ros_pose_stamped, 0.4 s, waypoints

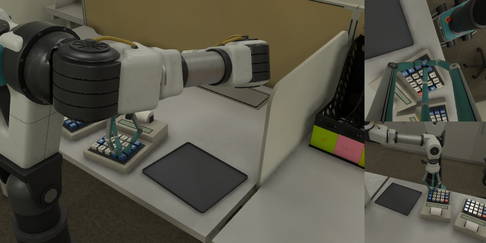R 345 73 65, 0 0 -100, -60 80 0, 13, tips 0 -14 200, 10 6 200, -12 7 200. Camera -344 -671 821, 67 50 -55, 61 -79 1
pose: {position: {x: 0.3447, y: 0.0733, z: 0.0649}, orientation: {x: -0.319, y: 0.948, z: 0.002, w: 0.000}}
gripper: {position: 0.0131}
thumb: {thumb_x: 0.0000, thumb_y: -0.0142, thumb_z: 0.1997}
index: {index_x: 0.0099, index_y: 0.0056, index_z: 0.1998}
middle: {middle_x: -0.0116, middle_y: 0.0065, middle_z: 0.1996}

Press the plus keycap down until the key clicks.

pose: {position: {x: 0.3268, y: 0.0708, z: 0.1384}, orientation: {x: -0.319, y: 0.948, z: 0.002, w: 0.001}}
gripper: {position: 0.0695}
thumb: {thumb_x: 0.0000, thumb_y: -0.0412, thumb_z: 0.1997}
index: {index_x: 0.0359, index_y: 0.0206, index_z: 0.1998}
middle: {middle_x: -0.0356, middle_y: 0.0205, middle_z: 0.1996}
